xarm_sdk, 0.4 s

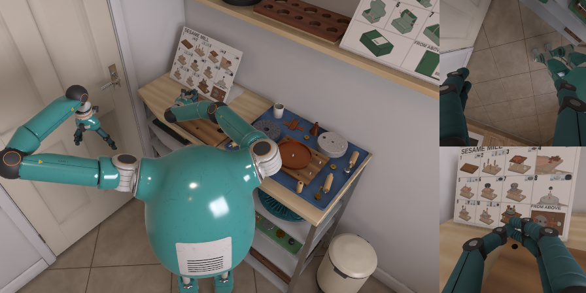R 701 -26 101, 86 -49 -14, -49 -87 0, 0, tips 0 -6 145, 12 3 146, -12 3 146. L 251 378 238, 0 -1 -100, -35 -94 1, 126, tips 0 75 145, 12 -74 147, -12 -74 147. Base. Camera -726 14 1198, 68 -8 -73, -12 -99 0
right.set_servo_cartesian([701.3, -26.0, 101.3, 178.3, -82.0, -27.6])
right.set_gripper_position(0)
right.move_thumb(0.0, -5.5, 144.6)
right.move_index(11.5, 2.5, 146.2)
right.move_middle(-11.5, 2.6, 146.2)
left.set_servo_cartesian([251.5, 377.8, 238.5, 179.6, -0.1, -20.4])
left.set_gripper_position(850)
left.move_thumb(0.0, 75.2, 145.4)
left.move_index(11.5, -74.1, 146.5)
left.move_middle(-11.5, -74.1, 146.5)
base.move(0.0, 0.0, 0.0)

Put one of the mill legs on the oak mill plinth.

right.set_servo_cartesian([674.0, -44.1, 100.5, 166.1, -65.8, -9.3])
right.set_gripper_position(231)
right.move_thumb(0.0, -27.3, 145.6)
right.move_index(11.5, 25.7, 146.6)
right.move_middle(-11.5, 25.8, 146.6)
left.set_servo_cartesian([251.5, 377.7, 238.6, 179.7, -0.2, -20.4])
base.move(-0.1, 0.0, 0.0)
